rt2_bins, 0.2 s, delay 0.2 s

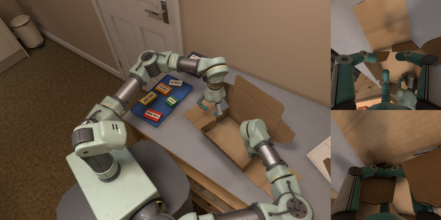R 566 -153 4, 28 -6 -96, -53 82 -21, 1, tips 0 -9 131, 4 0 131, -12 2 132. L 518 84 117, -7 -3 -100, 98 19 -7, 44, tips 0 32 137, 25 -14 134, -25 -15 135. Base. Camera 62 -367 978, 27 55 -79, 79 -59 -14

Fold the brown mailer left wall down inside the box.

0 128 128 128 128 128 128 253 128 128 128 128 128 128 128 128 128 129 158 112 125 130 139 176 128 128 128 128 128 128 128 128 128 128 128 128
